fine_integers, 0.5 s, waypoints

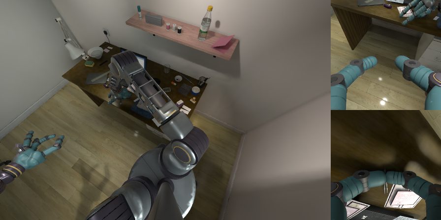R 859 -183 4, 25 -7 -97, 49 87 6, 0, tips 0 -14 208, 37 150 219, 0 10 210, -37 142 223. L 723 402 230, 53 -68 -51, -77 -64 5, 40, tips 0 35 232, 37 -164 207, 0 -32 234, -37 -164 207. Camera 25 -38 1116, 34 -31 -89, -66 -75 0
85875,-18279,396,7329,27825,-115,0,0,-1371,20753,3685,14995,21859,0,1034,21006,-3685,14221,22278,72323,40190,22956,21782,-9895,12018,3950,0,3548,23155,3685,-16392,20675,0,-3232,23411,-3685,-16393,20674

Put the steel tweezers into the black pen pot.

85761,-18547,2468,7327,27840,-247,0,0,-1117,20642,3685,14927,21897,0,627,20806,-3685,13663,22638,72349,40130,22961,21786,-9894,12016,4006,0,3555,23140,3685,-16314,20720,0,-3250,23415,-3685,-16316,20719
